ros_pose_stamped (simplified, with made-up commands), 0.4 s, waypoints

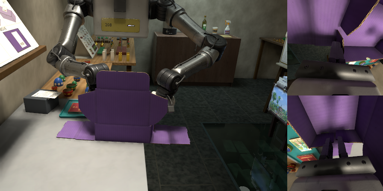R 578 -20 895, 0 1 -100, 100 5 0, 18. L 535 211 874, 1 -23 -97, 5 -97 23, 0. Base. Camera 1422 180 1340, -92 -3 -38, -4 100 4
right_pose: {position: {x: 0.5783, y: -0.0202, z: 0.8947}, orientation: {x: -0.690, y: -0.723, z: -0.003, w: 0.001}}
right_gripper: {position: 0.0177}
left_pose: {position: {x: 0.5351, y: 0.2114, z: 0.8738}, orientation: {x: 0.993, y: 0.027, z: 0.003, w: 0.114}}
left_gripper: {position: 0.0000}
base: {forward: 0.0000, left: 0.0000, turn_left: 0.000}

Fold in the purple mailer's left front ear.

right_pose: {position: {x: 0.5755, y: -0.0216, z: 0.8863}, orientation: {x: -0.691, y: -0.723, z: 0.000, w: 0.001}}
right_gripper: {position: 0.0202}
left_pose: {position: {x: 0.5402, y: 0.1614, z: 0.8737}, orientation: {x: 0.998, y: 0.027, z: 0.003, w: 0.064}}
left_gripper: {position: 0.0003}
